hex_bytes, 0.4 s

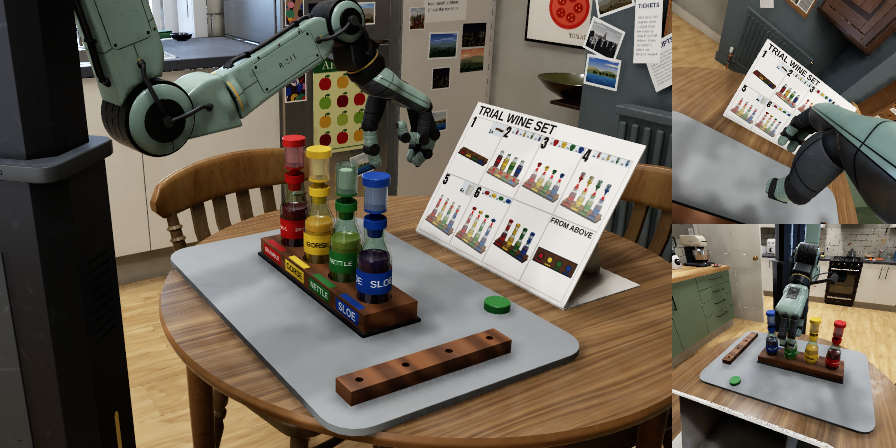R 104 347 1267, -1 100 -1, 92 1 39, 57, tips 19 18 148, 31 94 150, 8 94 150, -13 48 79. Base. Camera 576, 0 35 94, 100 0 0

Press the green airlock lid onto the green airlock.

4469AEAAE8048066CD810800800800800800800800800800800800800800800800
